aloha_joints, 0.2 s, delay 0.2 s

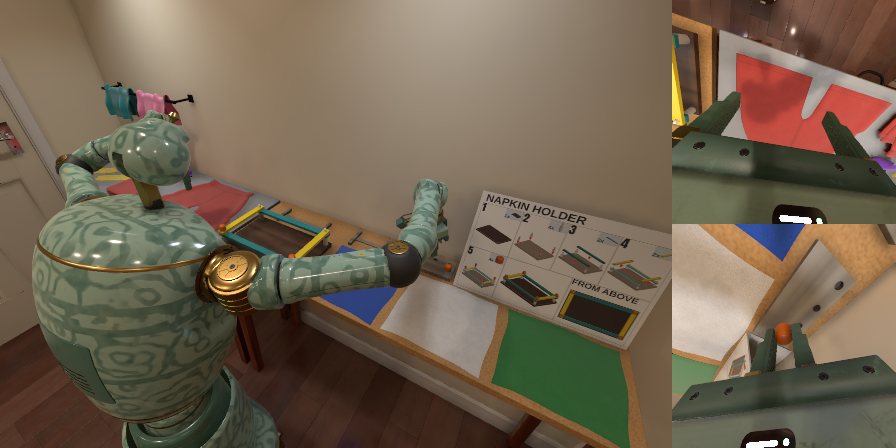R joints 119 63 -100 70 117 -101 84, 612 -530 87, 16 -14 -98, 71 71 1, 21. L joints 125 74 -81 118 164 -143 104, 432 355 190, 0 0 -100, 0 100 0, 110. Torso joints 172. Base. Camera -167 -610 687, 73 39 -57, 47 -88 0
[2.187, 1.288, -1.419, 2.054, 2.866, -2.502, 1.817, 1.00, 2.068, 1.099, -1.743, 1.230, 2.036, -1.764, 1.461, 0.19, 0.172, 0.000, 0.000, 0.000]

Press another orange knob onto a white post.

[2.186, 1.288, -1.418, 2.054, 2.865, -2.502, 1.816, 1.00, 2.144, 1.123, -1.723, 1.536, 2.109, -1.879, 1.601, 0.00, 0.172, 0.000, 0.000, 0.000]
